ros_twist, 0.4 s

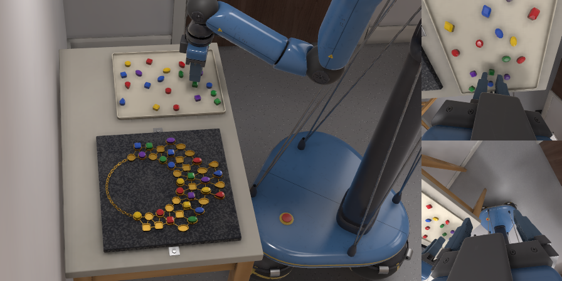R 532 11 142, 0 0 -100, 0 -100 0, 94. L 413 262 53, 0 0 -100, 30 -95 0, 20. Base. Camera -69 1438 1387, 21 -58 -79, -90 -44 9

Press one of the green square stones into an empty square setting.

right_twist: {linear: {x: 0.000, y: 0.000, z: 0.000}, angular: {x: 0.00, y: 0.00, z: 0.00}}
right_gripper: {position: 0.094}
left_twist: {linear: {x: -0.001, y: 0.002, z: -0.061}, angular: {x: 0.00, y: 0.00, z: 0.00}}
left_gripper: {position: 0.020}
cmd_vel: {linear: {x: 0.000, y: 0.000}, angular: {z: 0.000}}
